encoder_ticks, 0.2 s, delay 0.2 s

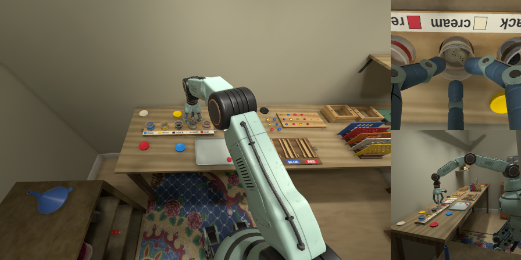R joints -13 56 55 -2 61 -42, 631 148 78, 0 0 -100, 57 82 0, 24, tips 0 -22 146, 17 10 146, -17 10 146. Torso joints 271. Base. Camera 47 201 734, 61 -7 -79, -12 -99 0
1902,2691,2671,2024,2741,1574,24,0,-22,146,17,10,146,-17,10,146,271,0,0,2048

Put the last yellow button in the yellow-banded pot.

1914,2655,2731,2026,2716,1583,35,0,-26,146,22,12,147,-22,13,147,272,0,0,2048
